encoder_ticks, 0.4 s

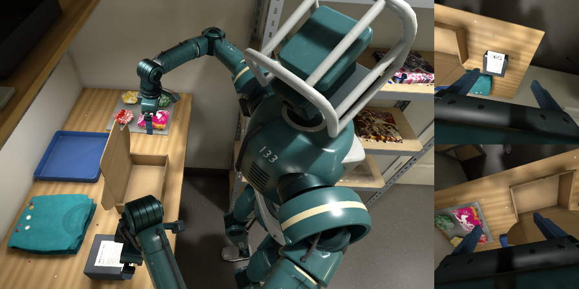R joints 71 76 -69 121 84 -92 56, 388 -333 246, 8 -1 -100, 21 98 1, 110. L joints 69 39 -61 118 68 -103 57, 444 139 275, 26 -5 -97, 21 98 0, 110. Torso joints 499. Base. Camera 318 388 961, -15 -62 -77, -98 17 5
2854,2907,1266,3419,3002,1004,2687,110,2830,2495,1355,3386,2825,876,2693,110,499,0,0,2048

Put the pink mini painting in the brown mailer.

2763,2982,1232,3296,2977,1133,2508,110,2830,2495,1355,3386,2825,876,2693,110,499,0,0,2048
